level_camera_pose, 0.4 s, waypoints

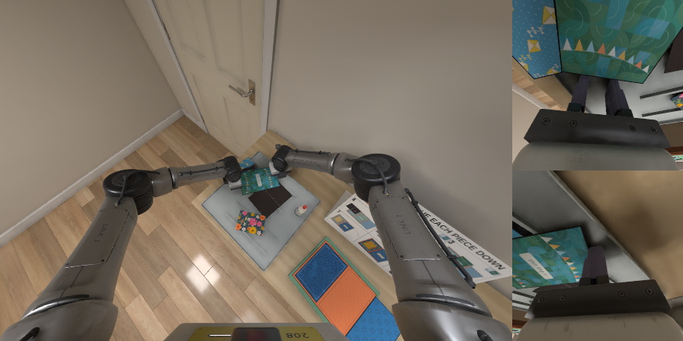R 110 780 332, 1 100 0, 97 -1 24, 0. L -98 781 282, 0 100 -1, 24 -1 -97, 30. Base. Head 0 66. Camera 802, 0 91 41, 100 0 0
R528695333501600500597499524000 L476695320500600499524499403030 B500500500 E500500

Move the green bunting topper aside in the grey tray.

R527693333500600500597500525000 L476693320500600500524500403030
